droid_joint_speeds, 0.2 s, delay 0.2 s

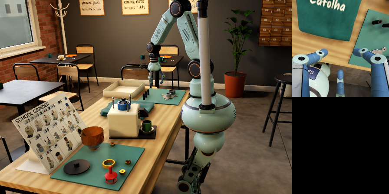R joints 28 13 126 4 38 76, 331 -175 203, -1 1 -100, -29 -96 -1, 71, tips 0 -43 146, 38 22 146, -38 22 146. Torso joints 313. Base. Camera -187 1616 738, 29 -90 -33, -95 -30 -3

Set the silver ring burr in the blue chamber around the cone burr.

[0.47, 0.40, -0.31, 0.06, -0.06, -0.52, 0.49, 0.000, 0.000, 0.000, 0.000, 0.000, 0.000, 0.000, 0.000, 0.000, 0.000, 0.000, 0.000, 0.00]
